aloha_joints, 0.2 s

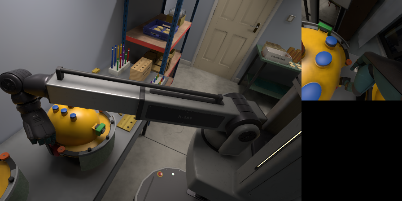R joints -23 91 248 20 -110 -130, 646 293 210, 16 -8 -98, -91 39 -18, 17, tips 15 22 121, 15 73 123, 7 36 86, -9 31 78, -18 32 70. Torso joints 689. Base. Camera 244 534 782, 18 -74 -65, -91 -38 18
[-0.395, 1.596, 0.248, 0.342, -1.926, -2.271, 0.18, 0.015, 0.022, 0.121, 0.015, 0.073, 0.123, 0.007, 0.036, 0.086, -0.009, 0.031, 0.078, -0.018, 0.032, 0.070, 0.689, 0.000, 0.000, 0.000]

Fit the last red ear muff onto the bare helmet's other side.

[-0.385, 1.594, 0.240, 0.380, -1.894, -2.201, 0.18, 0.015, 0.023, 0.121, 0.015, 0.073, 0.123, 0.007, 0.036, 0.087, -0.009, 0.031, 0.078, -0.018, 0.033, 0.070, 0.689, 0.000, 0.000, 0.000]
